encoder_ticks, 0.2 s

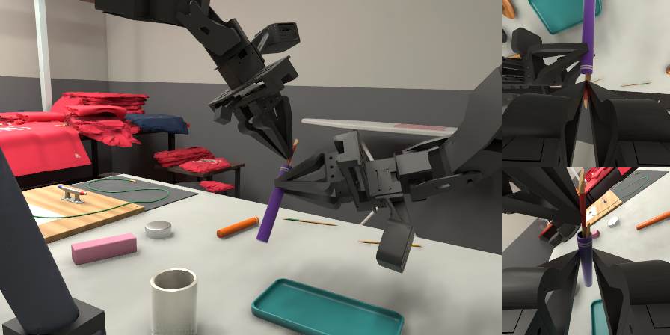R joints 41 16 118 101 57 83, 293 -43 136, -16 95 -26, 82 -2 -57, 14. L joints 66 18 82 -12 45 47, 315 -32 182, 37 -47 -80, 47 84 -27, 3. Camera -141 -219 256, 87 45 -20, 47 -88 3
2517,2231,3396,3202,2698,2991,14,2799,2250,2980,1915,2560,2581,3

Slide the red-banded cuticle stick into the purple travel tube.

2517,2231,3396,3202,2698,2991,10,2799,2249,2981,1915,2560,2581,22
